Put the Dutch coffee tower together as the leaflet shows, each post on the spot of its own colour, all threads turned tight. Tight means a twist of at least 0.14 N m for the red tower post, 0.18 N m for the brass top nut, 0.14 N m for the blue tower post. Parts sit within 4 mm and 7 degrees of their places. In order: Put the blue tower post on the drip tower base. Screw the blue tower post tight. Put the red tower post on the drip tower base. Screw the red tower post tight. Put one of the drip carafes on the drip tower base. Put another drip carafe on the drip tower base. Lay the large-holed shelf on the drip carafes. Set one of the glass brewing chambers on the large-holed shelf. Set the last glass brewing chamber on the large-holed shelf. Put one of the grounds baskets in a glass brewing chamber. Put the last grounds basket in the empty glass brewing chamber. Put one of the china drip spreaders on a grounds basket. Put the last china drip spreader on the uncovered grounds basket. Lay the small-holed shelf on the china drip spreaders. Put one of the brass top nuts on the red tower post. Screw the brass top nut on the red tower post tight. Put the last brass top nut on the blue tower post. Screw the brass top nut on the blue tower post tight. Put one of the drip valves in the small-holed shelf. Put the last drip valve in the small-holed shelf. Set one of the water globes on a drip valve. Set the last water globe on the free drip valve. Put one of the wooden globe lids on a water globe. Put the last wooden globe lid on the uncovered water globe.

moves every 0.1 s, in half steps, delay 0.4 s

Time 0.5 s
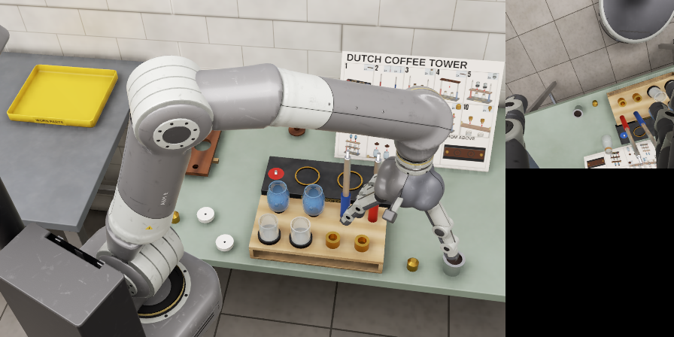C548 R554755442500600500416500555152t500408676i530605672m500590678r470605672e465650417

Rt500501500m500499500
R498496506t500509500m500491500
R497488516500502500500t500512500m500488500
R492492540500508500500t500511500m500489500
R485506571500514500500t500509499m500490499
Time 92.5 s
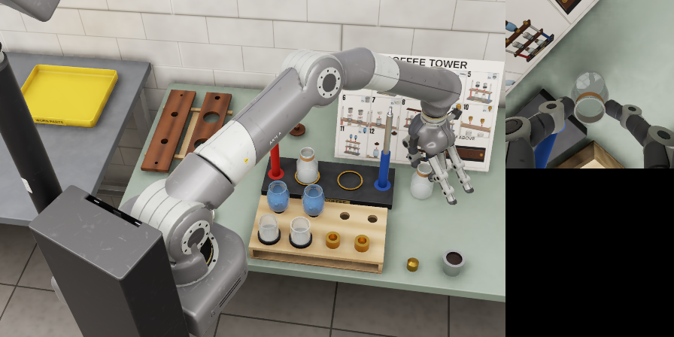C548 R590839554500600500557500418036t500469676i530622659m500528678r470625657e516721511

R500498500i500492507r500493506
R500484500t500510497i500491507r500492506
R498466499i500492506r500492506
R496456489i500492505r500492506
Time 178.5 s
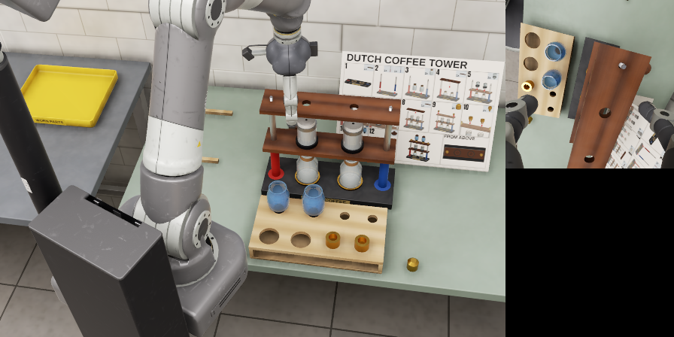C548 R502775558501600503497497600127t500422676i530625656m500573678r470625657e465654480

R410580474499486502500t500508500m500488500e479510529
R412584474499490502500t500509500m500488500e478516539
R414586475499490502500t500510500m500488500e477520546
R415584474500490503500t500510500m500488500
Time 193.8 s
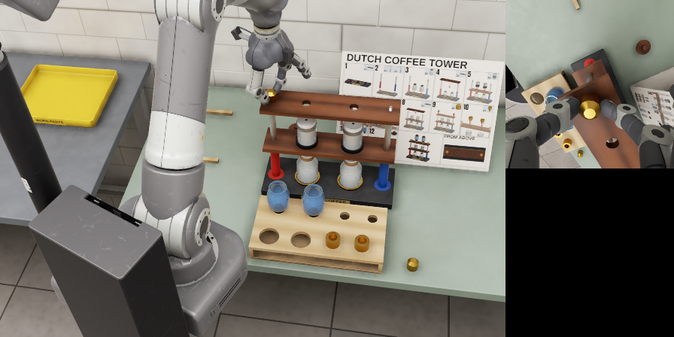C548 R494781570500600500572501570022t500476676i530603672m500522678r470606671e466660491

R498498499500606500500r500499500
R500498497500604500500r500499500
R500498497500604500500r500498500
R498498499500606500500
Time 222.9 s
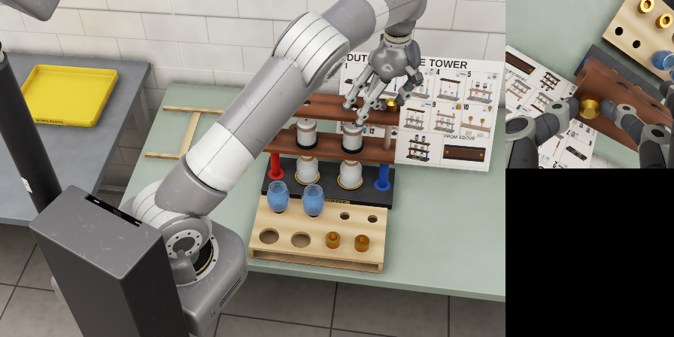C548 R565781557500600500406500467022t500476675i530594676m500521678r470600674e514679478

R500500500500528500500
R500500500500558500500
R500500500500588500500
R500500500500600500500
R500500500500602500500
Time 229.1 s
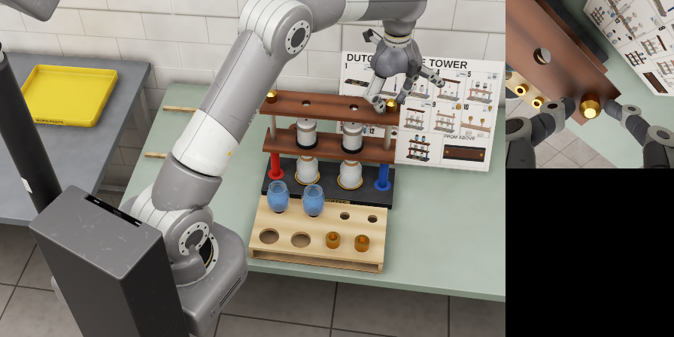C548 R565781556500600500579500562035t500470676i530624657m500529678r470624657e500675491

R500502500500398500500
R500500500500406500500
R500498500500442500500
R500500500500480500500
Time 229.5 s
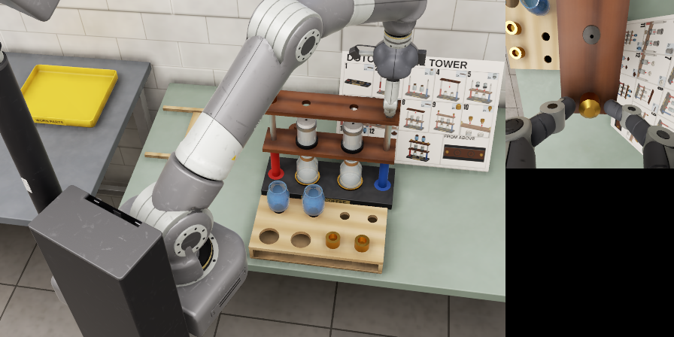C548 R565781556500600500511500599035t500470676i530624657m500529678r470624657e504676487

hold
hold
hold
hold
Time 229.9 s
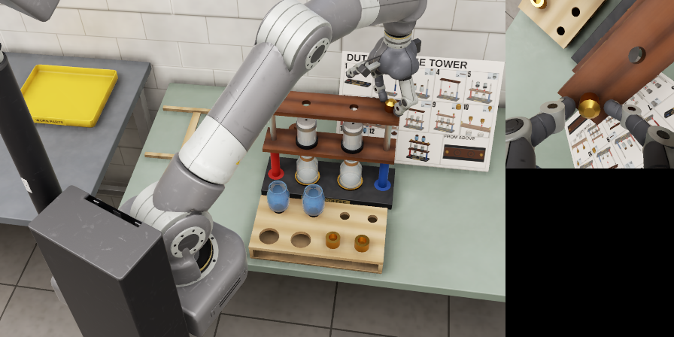C548 R565781556500600500448500586035t500470676i530624657m500529678r470624657e507677484

R500498500500502500500t500505500m500494500
R501498498500504500500
hold
R500500500500504500500t500505500m500494500
R500500500500512500500t500505500m500499499
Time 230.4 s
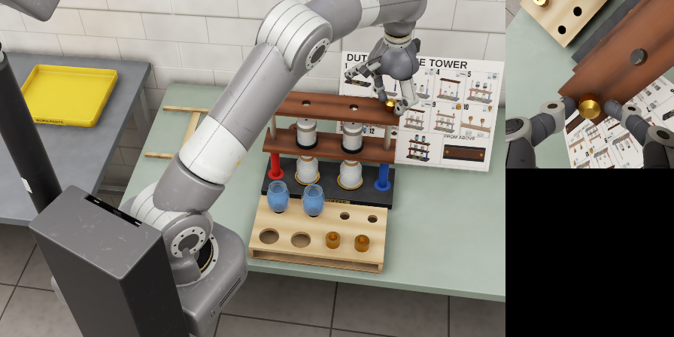C548 R565781556500600500448500585035t500470676i530624657m500529678r470624657e507677484

R500500500500526500500t500501500m500498499
R500500500500558500500t500503499i500499501m500493498r500499501
R500500500500588500500t500506498i500494505m500486496r500493506
R500500500500600500500t500509496i500493506m500483494
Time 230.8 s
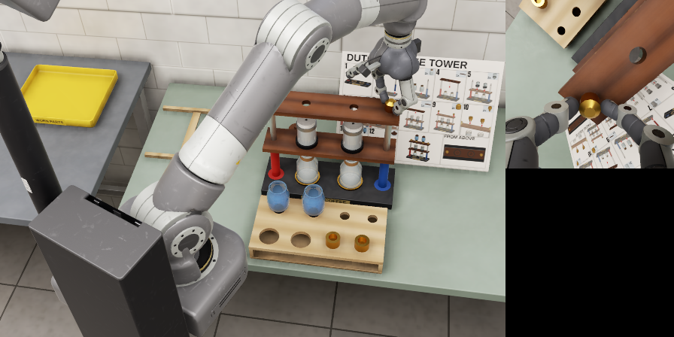C548 R565781556500600500451500587025t500475676i530624657m500523679r470624657e507676484

R498500499500604500500i500492506r500492506
R498500499500604500500t500510497i500492506r500492506
R500500500500604500500i500492506r500492506e485496511
R500498500500604500500i500492505r500492505
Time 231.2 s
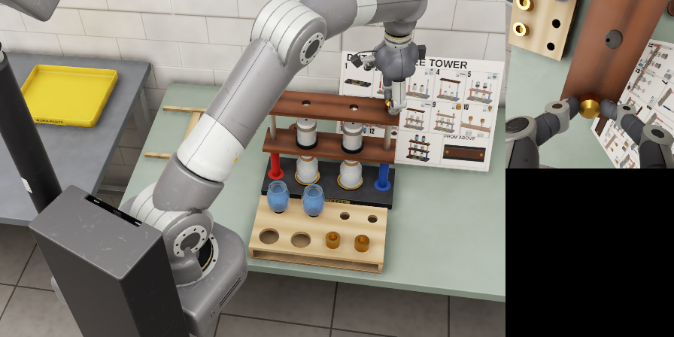C548 R565781556500600500499500600023t500475676i530622659m500522678r470621660e505676486

R500500497500604500500i500492505m500485495r500492505
R498500499500604500500i500492505r500492505
R498498499500604500500i500492505r500492505
R500500500500604500500i500492505r500492505
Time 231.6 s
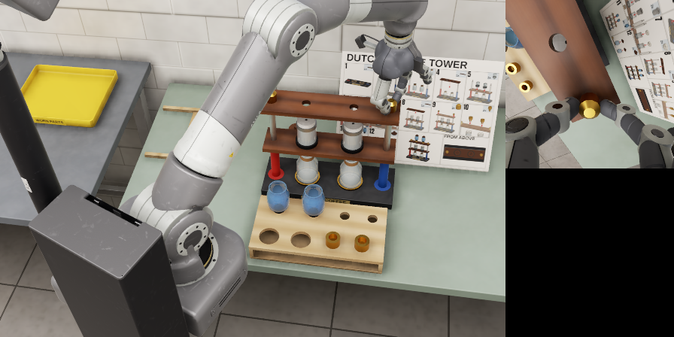C548 R565781556500600500572500570022t500476676i530612666m500521678r470612667e502675490

R500500500498604499500i500491504r500493503
R498500499498604499500
R500500500500604500500
R500498500500604500500i500498501r500497501
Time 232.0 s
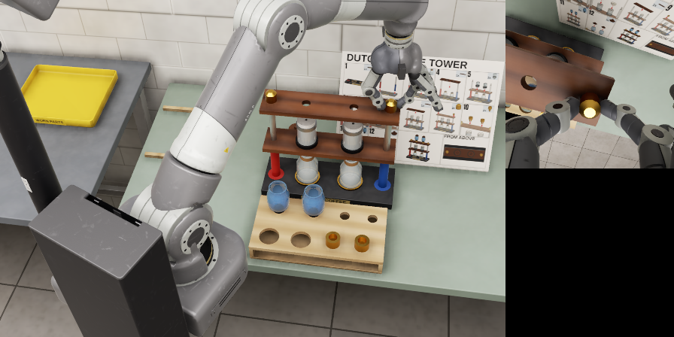C548 R565781556500600500600500497022t500476676i530603672m500522678r470603673e498675494

R498498499500604500500
R498500499500604500500
R500500500500604500500
R500498500500604500500
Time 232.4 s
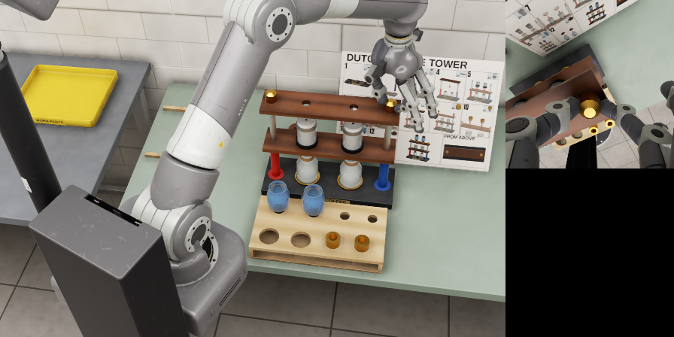C548 R565781556500600500567500426022t500476676i530595676m500522678r470597675e493676499

R500498500498604499500e482508519
R499500502498602499500
R500500500500604500500
R498498499500604500500
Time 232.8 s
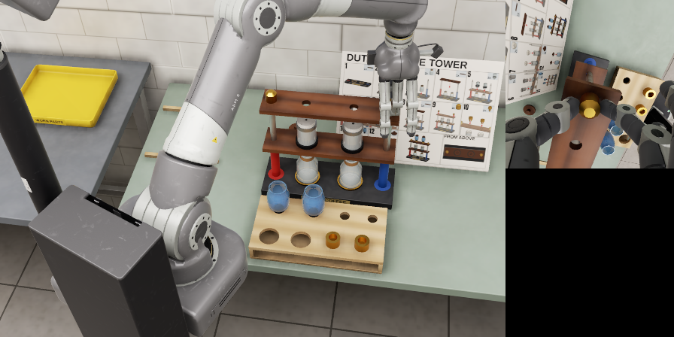C548 R565781556499600500493500400022t500476676i530594676m500522678r470595676e489678504

R500498500500596500500
R500498500500560500500
hold
R500498500500502500500
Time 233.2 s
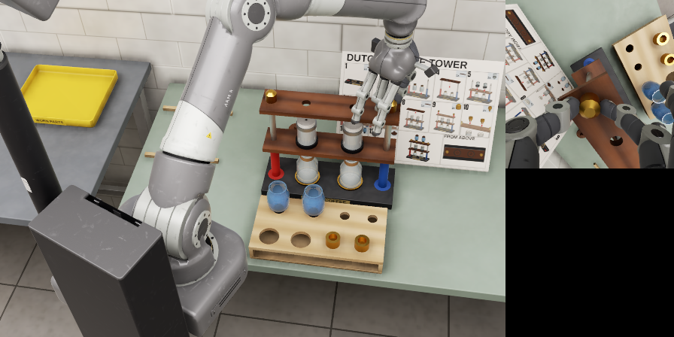C548 R565781556500600500424500436022t500476676i530594676m500522678r470595676e484680509

hold
Rt500507497m500488496
R500498500500498500500t500502499m500496499
R500498500500494500500t500499500m500501500
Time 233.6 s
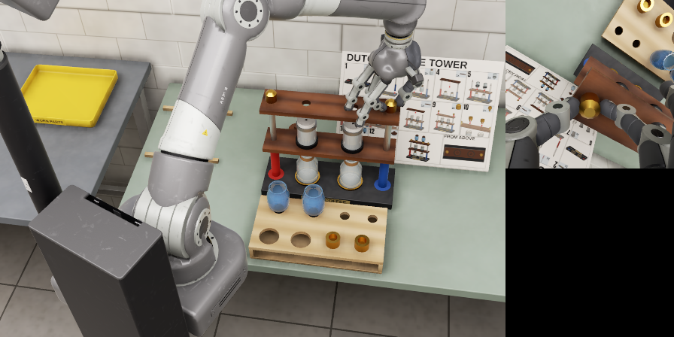C548 R565781556500600500405500467022t500476676i530594676m500522678r470595676e481683512

R500498500500482500500t500498500m500502500
R500500500500466500500t500497500m500503500
R498500499500436500500t500496500m500504500
R498500499500410500500t500495500i500514493m500505500r500514493
R500500500500400500500i500520489r500517491
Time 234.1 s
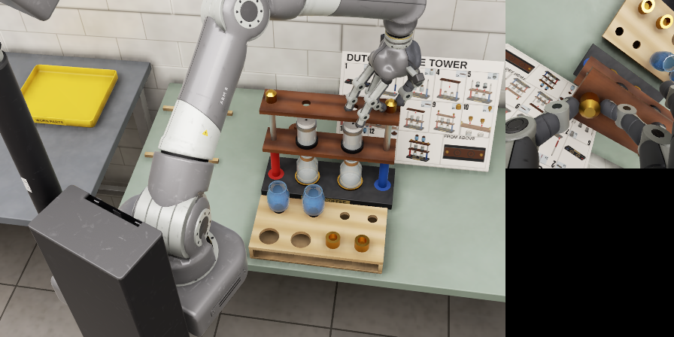C548 R565781556500600500407500464025t500475676i530594676m500523679r470595676e482682512

R500500500500398500500t500498500i500522486r500521488
R500500500500396500500i500516489r500518488
R500500500500396500500i500512491r500513490
R501500498502396501500i500508494r500508493
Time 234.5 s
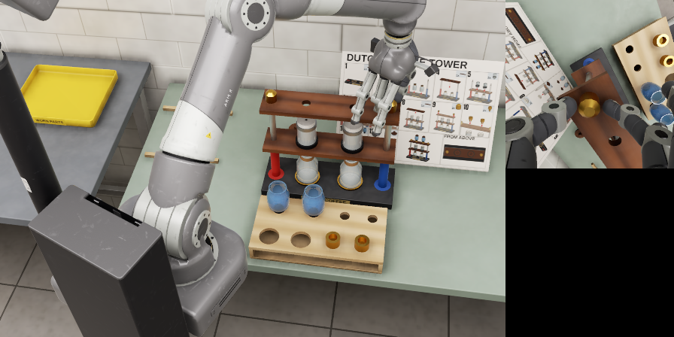C548 R565781556500600500439500421033t500471676i530601674m500528679r470601673e484680509

R500498500502398501500m500499500
R500500500500398500500
R500500500500398500500
R500500500500398500500r500501499
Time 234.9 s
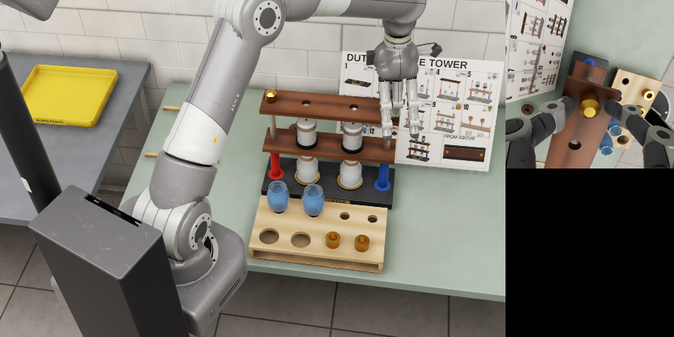C548 R565781556500600500515499401036t500469676i530622659m500529679r470621660e489678504

R500498500500398500500
R498498499500396500500
R498500499502398501500i500500499
R501502498500398503500
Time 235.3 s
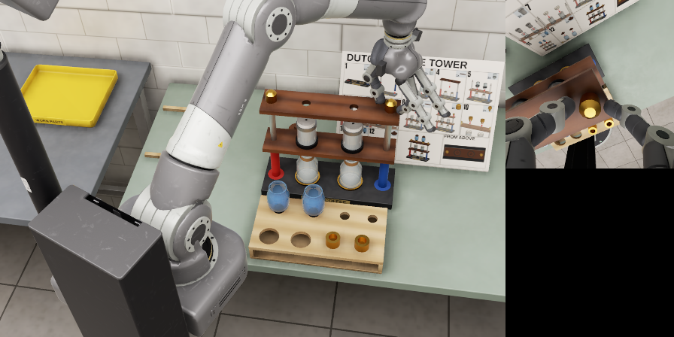C548 R565781556500600500581500441035t500469676i530624657m500528679r470624657e493676499

R501500498499398502500i500501499
R500500500500398500500i500505496
R499500502500398500500i500505496
R500500500500398500500i500503497e522504477
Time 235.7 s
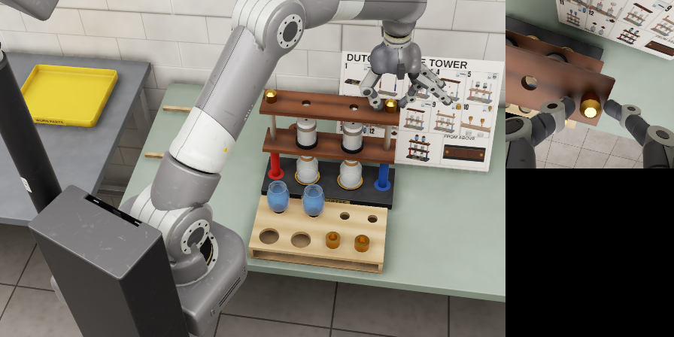C548 R565781556500600500599500517035t500469676i530623658m500528679r470625657e497675494

R500500500500396500500
R501500498500398500500
R500500500500398500500i500503498
R500500500500398500500
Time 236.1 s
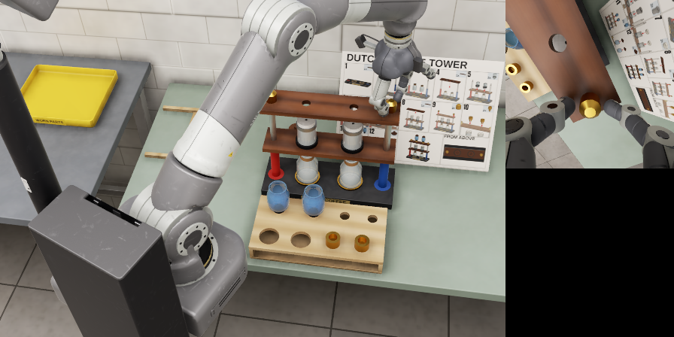C548 R565781556500600500557500582035t500469676i530625656m500528679r470625657e501675490

R500500500500404500500i500502498
R500500500500442500500
R500500500500480500500
hold
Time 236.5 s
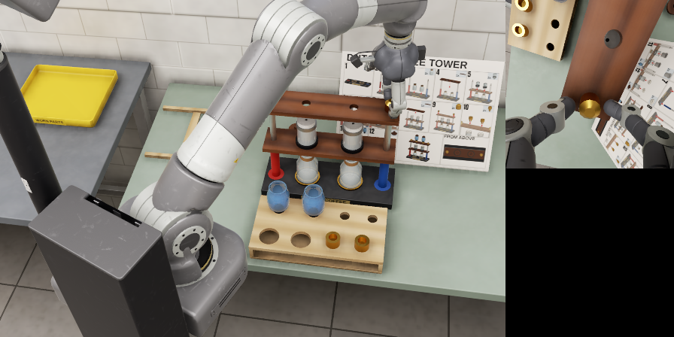C548 R565781556500600500481500598035t500469676i530623658m500528679r470625657e506676486

hold
R500500497500504500500t500505500m500495500
Rm500494500
R498500499500504500500t500505500m500494500
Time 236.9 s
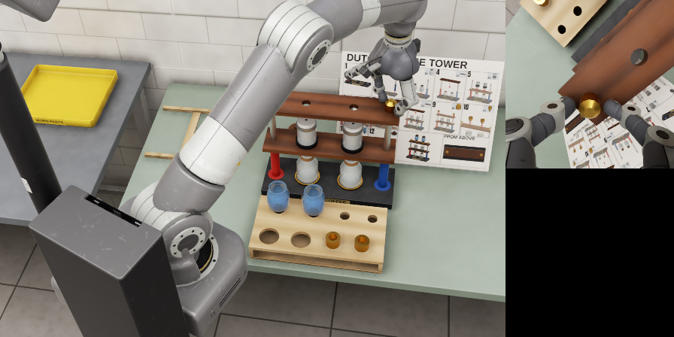C548 R565781556500600500447500585035t500469676i530625657m500528679r470625657e508677483

R500500500500506500500t500505500m500494500
R500500500500512500500t500505500m500499499
R501500498500524500500t500501500m500497499
R500500500500556500500t500503499i500498502m500492497r500498502
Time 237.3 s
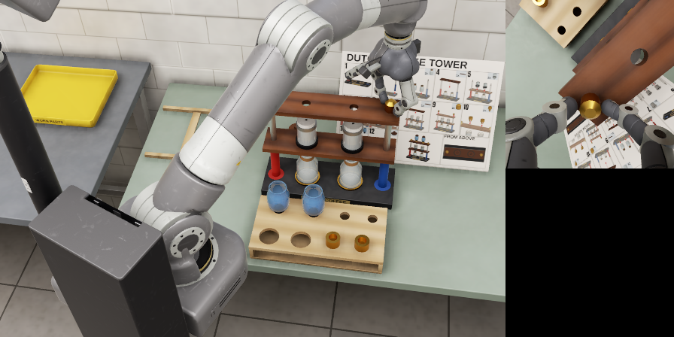C548 R565781556500600500449500586028t500473676i530625657m500524679r470625657e508676483

R499500502500588500500t500506497i500493506m500485495r500494505
R500498500500602500500t500509497m500482494r500493506
R501498498500604500500i500493506r500492506
R501498498500604500500t500509497i500492506r500492506
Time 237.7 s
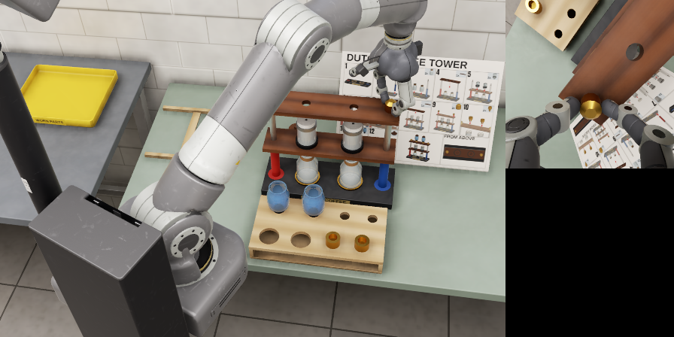C548 R565781556500600500463500593025t500476676i530625657m500524679r470625657e507676484

R501498498500604500500i500492506r500492506
R500498497500604500500i500492506r500492505
R500498497500604500500i500492505r500492505
R500498497500604500500i500493504r500492505
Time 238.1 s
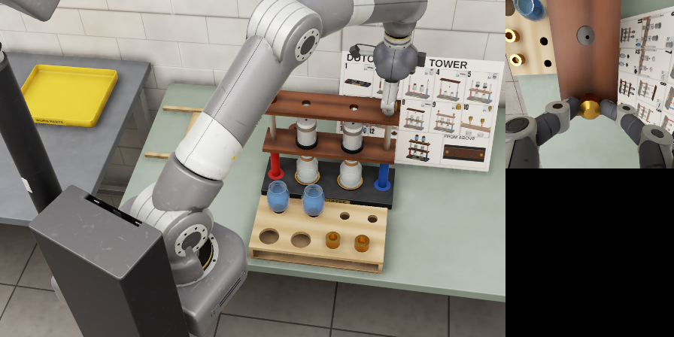C548 R565781556500600500538500592022t500476676i530618663m500522678r470617663e504676488

R500498497500604500500i500497502r500492505
R500498497500604500500i500495503r500492505
R500498497500604500500i500495503r500491504e484502516
R498498499500604500500i500497501
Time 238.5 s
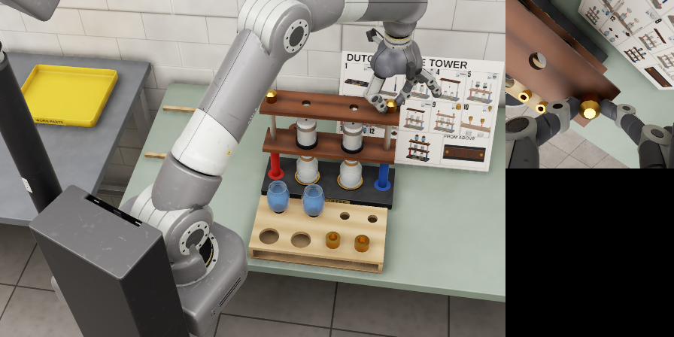C548 R565781556500600500593500536022t500476676i530608670m500522678r470608669e499675492

R497498497499604502500i500499501r500495502
R497498497499604502500i500498501
R498498499500604500500
R497498497500604500500i500501499m500485495
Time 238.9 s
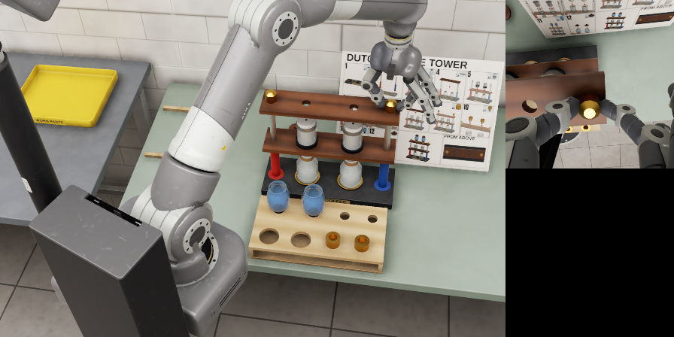C548 R565781556500600500591500458022t500476676i530602674m500521678r470598675e495676496

R498498499500604500500i500500499
R497498500500604500500i500499500
R497498500500604500500
R497498500500604500500i500495502
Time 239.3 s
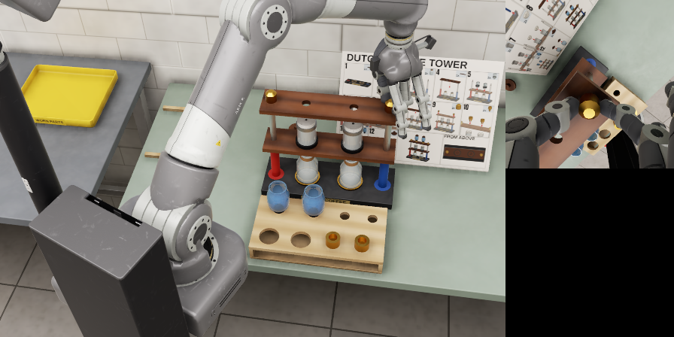C548 R565781556500600500533500406022t500475676i530600675m500521678r470595676e491677501

R497498500500604500500
R497498500500602500500e482512522
R500498500500596500500
R500498500500560500500
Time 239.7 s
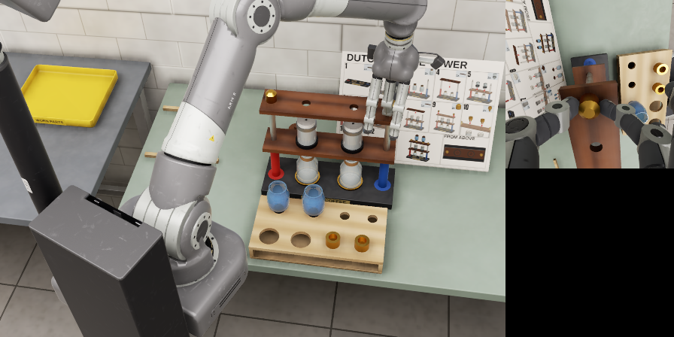C548 R565782556500600500455500411022t500475676i530600674m500521678r470595676e486679506

hold
hold
hold
hold
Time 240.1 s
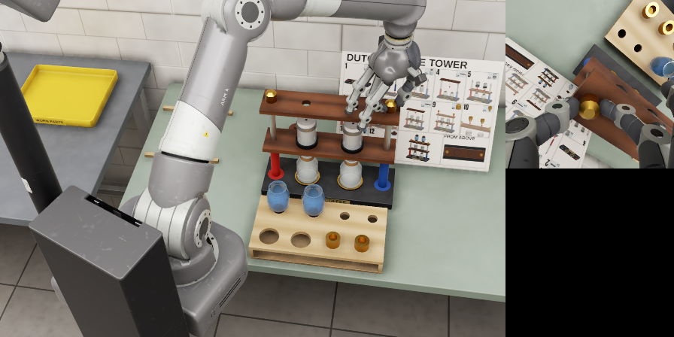C548 R565782556500600501407500464022t500475676i530596676m500521678r470595676e482682511

hold
R497496500
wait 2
Rt500508497m500489496
R499496502500496500500t500503499m500496499
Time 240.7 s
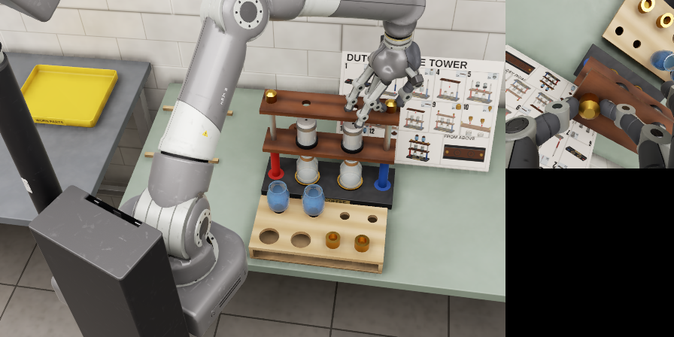C548 R565782556500600500406500467022t500475676i530596676m500521678r470595676e481683512

R499496502500482500500t500499500m500501500
R500496500500466500500t500498500m500502500
R498498499500436500500t500497500m500503500
R500500497500410500500t500496500m500504500
R501500498500400500500t500494500i500514493m500506500r500514493
R500500500500396500500t500496500i500517491r500520489
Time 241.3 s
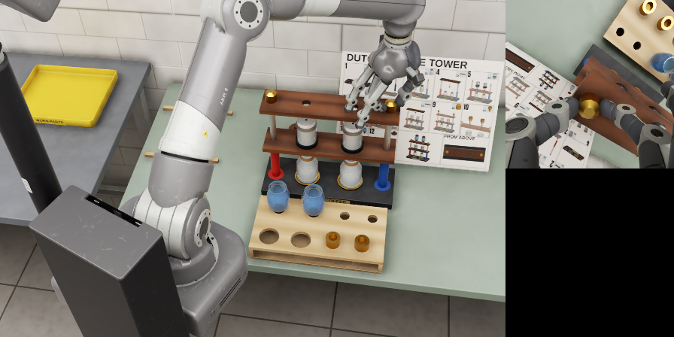C548 R565781556500600500408500461024t500474676i530596676m500522679r470595676e482682512

R500500500500396500500t500499500i500517490m500502500r500522486
R500500500500398500500i500515489r500516489
R500498500500398500500i500513490r500512491
R500500500500398500500i500510492r500508494
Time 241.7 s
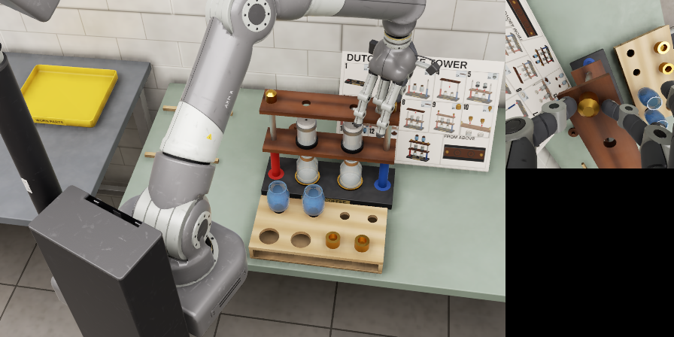C548 R565781556500600500447500415032t500470676i530598675m500526679r470597675e485679507

R500500500500398500500i500506495
R500500500500398500500
R501500498500396500500
R500500497500396500500
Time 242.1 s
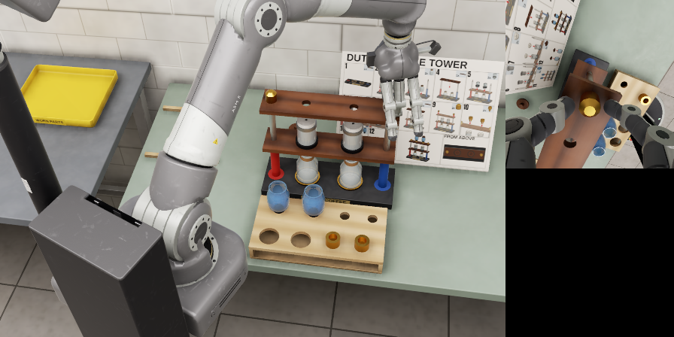C548 R565781556500600500525500403036t500469676i530619662m500528679r470621661e489677502

R498500499499398502500
R500500500499398502500
R500500500502398501500
R500500500502398501500
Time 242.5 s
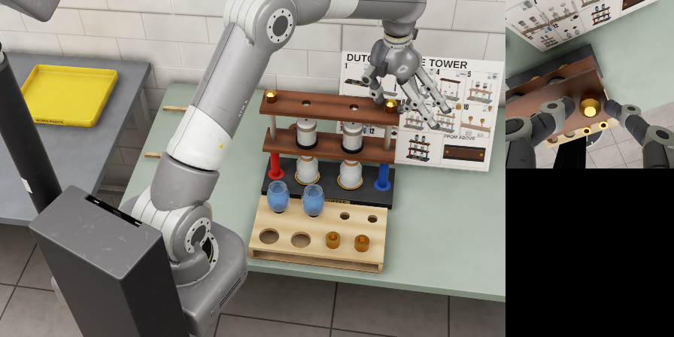C548 R565781556501600500586499450036t500469676i530624657m500528679r470624657e494676497

R498500499500398500500e524500478
R500500500500398500500
R501500498500396500500
R501500498500398500500
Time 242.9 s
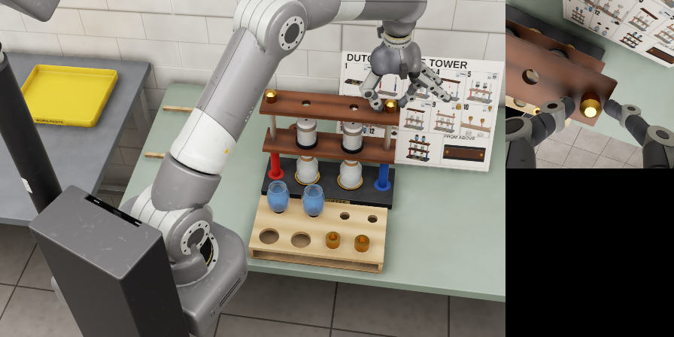C548 R565781556500600500596500527036t500469676i530624657m500528679r470624657e498675493

R500500500500398500500
R499500502500398500500
R500500500500398500500
R501500498500404500500
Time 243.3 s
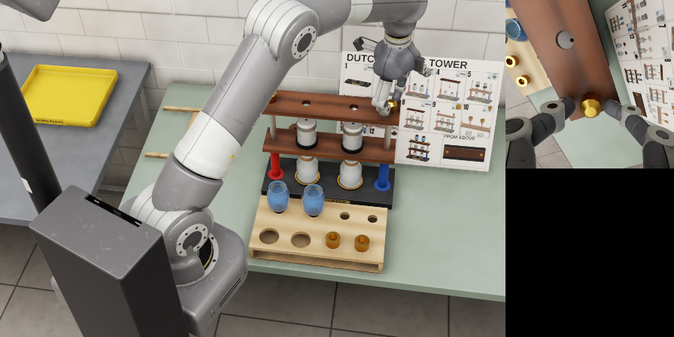C548 R565781556500600500548500588036t500469676i530624657m500528679r470624657e503675488

R500500500500440500500
hold
hold
hold
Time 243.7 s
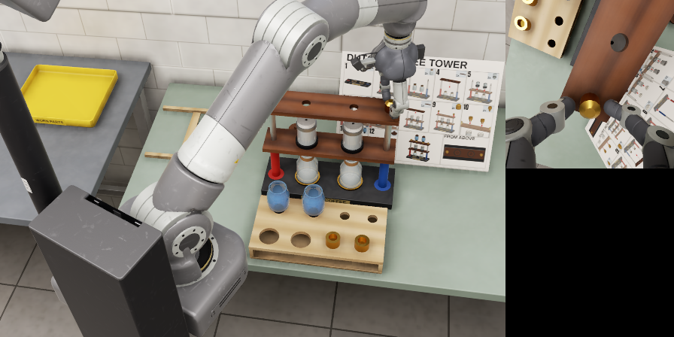C548 R564781556500600500472500596036t500469676i530624657m500528679r470624657e507676484

hold
hold
R501500498
hold
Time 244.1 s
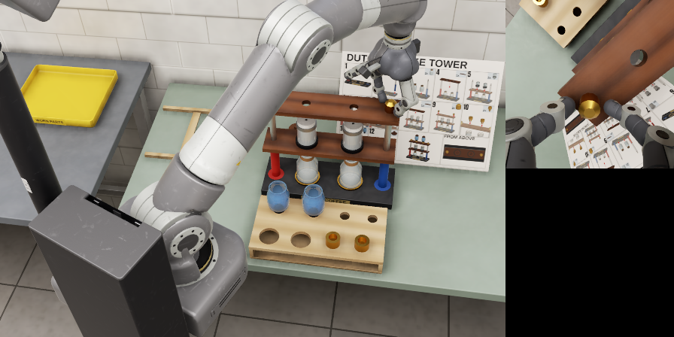C548 R564781556500600500447500585036t500469676i530624657m500528679r470624657e508677483

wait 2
Rt500505500m500494500
R499500502500502500500t500506500
R499500502500504500500m500493500
R500500500500504500500t500506500m500493500
R500500500500510500500t500506500m500498499
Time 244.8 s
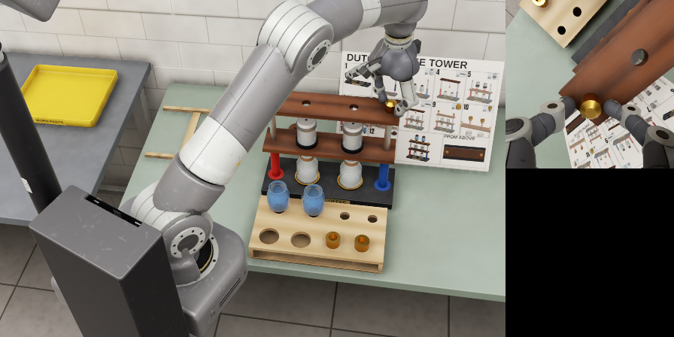C548 R565781556500600500448500585035t500469676i530624657m500528679r470624657e508677483

R500500500500524500500t500504498i500499501m500493497
R500500500500558500500t500506497i500494505m500487495r500496503
R500500500500588500500t500509496i500493506m500482493r500492507
R500500500500602500500i500492506m500483494r500492507
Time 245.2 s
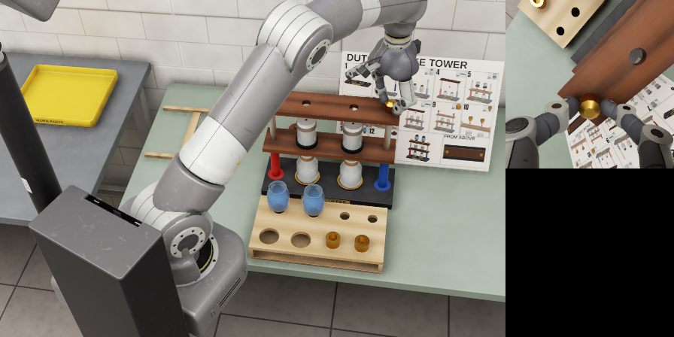C548 R565781556500600500451500587024t500475676i530624657m500523679r470624657e508677483

R500498500500604500500i500492506r500492506
R500498500500604500500i500492506r500492506
R501498498500604500500i500492505r500492505
R500498497500604500500i500492505r500492505
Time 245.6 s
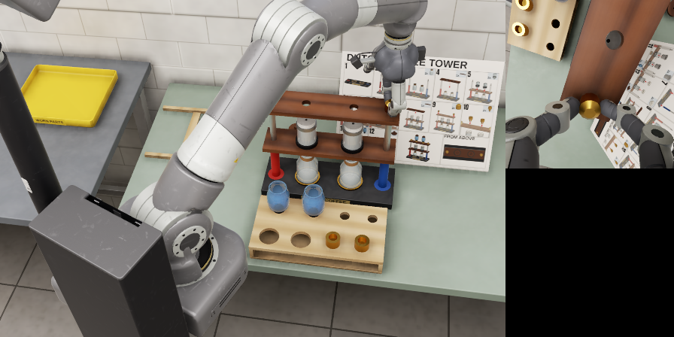C548 R565782556500600500499500600022t500476676i530619662m500522678r470620661e506676486

R500498497500604500500i500492505r500492505
R498498499500604500500i500492505r500492505e487500515
R498498499500604500500i500492505r500493504
R498498499500604500500
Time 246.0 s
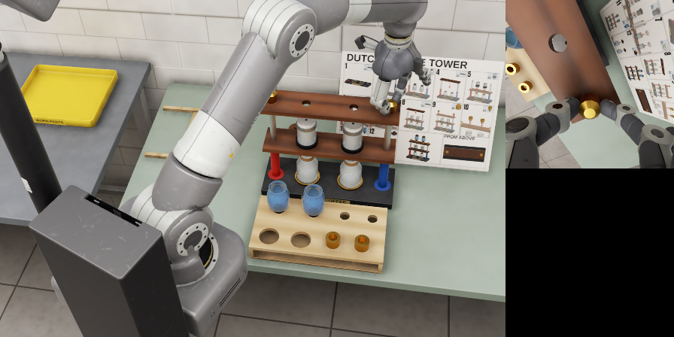C548 R565782556500600500571500570022t500476676i530610668m500522678r470610668e501675490

R498498499499604502500
R498498499499606502500i500498501r500498501
R498498499500604500500
R498498499500604500500
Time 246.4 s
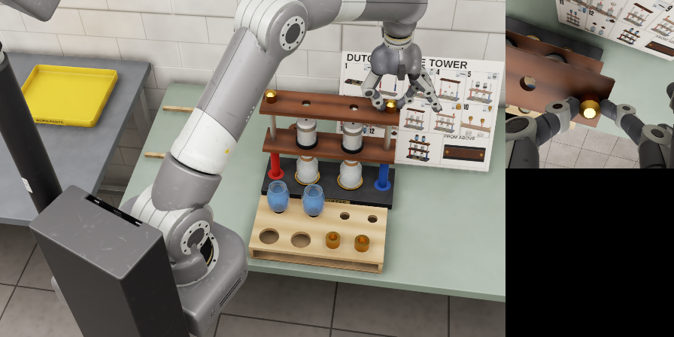C548 R565782556500600500600500497022t500476676i530601674m500522678r470601674e498675493

R498498499500604500500
R498498499500604500500
R497498500500604500500
R497498500498604499500
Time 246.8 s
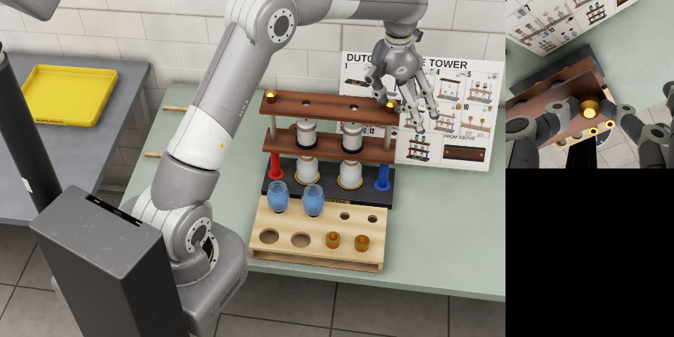C548 R565782556500600500567500426022t500476676i530598675m500522678r470599675e493676498

R497498500498604499500
R500498500500604500500
R501498498500604500500
R501498498500604500500e482512522
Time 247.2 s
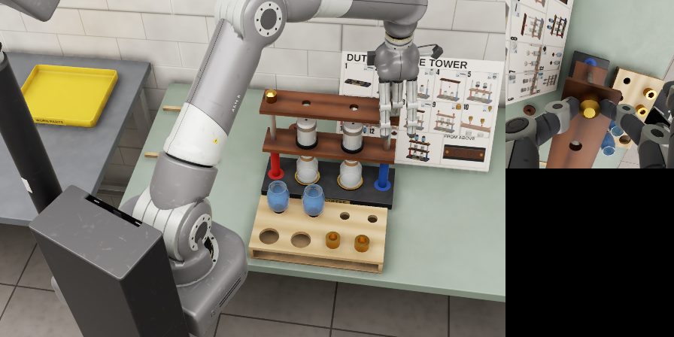C548 R565782556500600500493500400022t500476676i530598675m500521678r470599675e489678503

R500498500500596500500
R501500498500560500500
hold
Rt500508497i500499500m500488496r500498500
